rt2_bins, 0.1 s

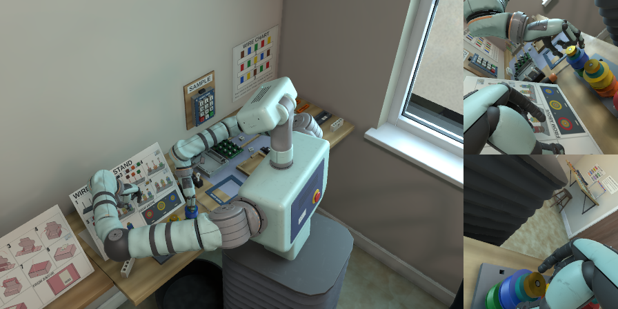R 372 -3 114, 0 0 -100, -68 73 0, 29, tips 12 11 104, 12 70 105, 5 37 62. L 510 148 176, 0 0 -100, 9 100 0, 22, tips 13 -15 105, 13 -63 105, 5 -37 62. Base. Camera -379 940 1441, 39 -63 -67, -85 -52 0

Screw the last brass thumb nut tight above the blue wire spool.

0 128 129 128 128 129 142 183 128 130 128 128 126 128 128 128 128 128 128 128 128 128 128 186 128 128 128 128 128 128 128 128 128 128 128 128
